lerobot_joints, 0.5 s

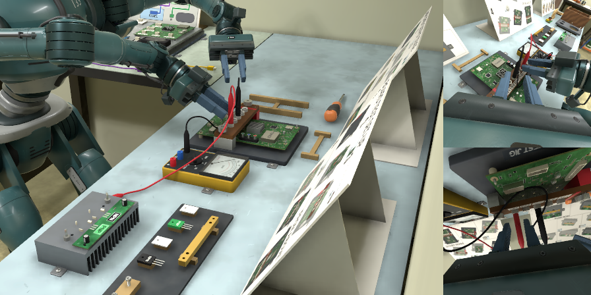R joints 99 -13 -109 95 -144 80 110, 461 181 889, 83 22 -50, -26 97 0, 28. L joints 99 97 -103 127 114 -31 148, 425 273 937, 60 -63 -50, -72 -69 0, 28. Torso joints 290. Base. Camera 1192 -788 1413, -54 71 -46, 80 61 0
{"right_j1.pos": 98.8, "right_j2.pos": -13.4, "right_j3.pos": -109.3, "right_j4.pos": 95.5, "right_j5.pos": -144.2, "right_j6.pos": 80.0, "right_j7.pos": 109.8, "right_grip.pos": 25, "left_j1.pos": 98.7, "left_j2.pos": 97.0, "left_j3.pos": -103.2, "left_j4.pos": 127.4, "left_j5.pos": 113.8, "left_j6.pos": -30.7, "left_j7.pos": 148.1, "left_grip.pos": 25, "t1.pos": 289.9, "forward.pos": 0.0, "left.pos": 0.0, "turn_left.pos": 0.0}

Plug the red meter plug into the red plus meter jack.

{"right_j1.pos": 103.4, "right_j2.pos": -11.8, "right_j3.pos": -102.9, "right_j4.pos": 104.1, "right_j5.pos": -139.4, "right_j6.pos": 87.5, "right_j7.pos": 109.8, "right_grip.pos": 25, "left_j1.pos": 98.7, "left_j2.pos": 97.0, "left_j3.pos": -103.3, "left_j4.pos": 127.4, "left_j5.pos": 113.9, "left_j6.pos": -30.7, "left_j7.pos": 148.1, "left_grip.pos": 25, "t1.pos": 289.8, "forward.pos": 0.0, "left.pos": 0.0, "turn_left.pos": 0.0}
